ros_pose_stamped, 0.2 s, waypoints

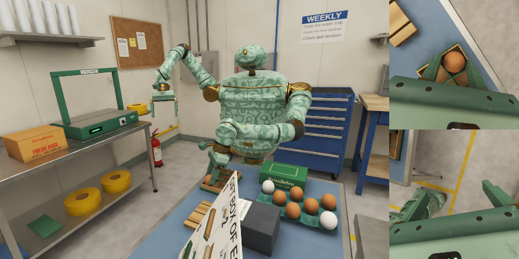R 436 -364 247, 30 15 -94, 43 -90 0, 110. L 614 -34 49, 21 -29 -93, -79 -62 1, 50. Base. Camera 1289 284 501, -83 -46 -31, -47 88 -6
right_pose: {position: {x: 0.4358, y: -0.3643, z: 0.2466}, orientation: {x: -0.962, y: -0.216, z: -0.165, w: 0.039}}
right_gripper: {position: 0.1100}
left_pose: {position: {x: 0.6140, y: -0.0345, z: 0.0490}, orientation: {x: 0.884, y: -0.430, z: 0.161, w: 0.084}}
left_gripper: {position: 0.0502}
base: {forward: 0.0000, left: 0.0000, turn_left: 0.000}

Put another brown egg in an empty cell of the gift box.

left_pose: {position: {x: 0.6137, y: -0.0341, z: 0.0654}, orientation: {x: 0.884, y: -0.430, z: 0.161, w: 0.083}}
